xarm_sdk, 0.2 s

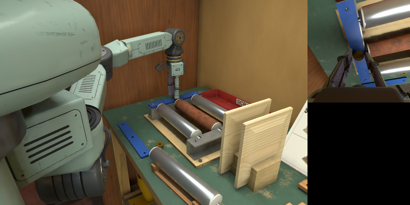R 825 227 93, 0 0 -100, -56 -83 0, 36. Base. Camera 104 -343 477, 65 64 -42, 68 -73 -6
arm.set_servo_cartesian([824.7, 226.8, 92.8, 180.0, -0.2, -34.0])
arm.set_gripper_position(255)
base.move(0.0, 0.0, 0.0)

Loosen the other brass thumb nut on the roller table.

arm.set_servo_cartesian([824.7, 226.9, 92.9, 180.0, -0.2, -41.2])
arm.set_gripper_position(303)
